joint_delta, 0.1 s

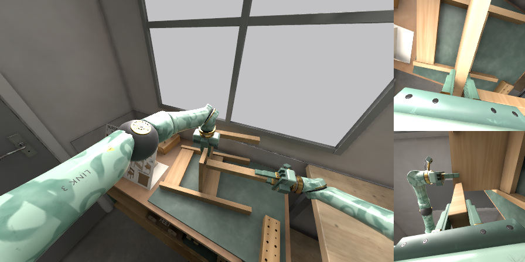R joints 43 54 -71 72 -24 74 -64, 466 -225 263, 23 97 0, 17 -4 -98, 32. L joints 91 -12 -117 31 -94 88 2, 572 -11 271, 2 0 -100, -23 -97 0, 20. Torso joints 453. Base. Head 3 36. Camera 120 5 736, 80 5 -59, 6 -100 0

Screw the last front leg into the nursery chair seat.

R460489569496444511230468 L498497499493500501495480 B500500500
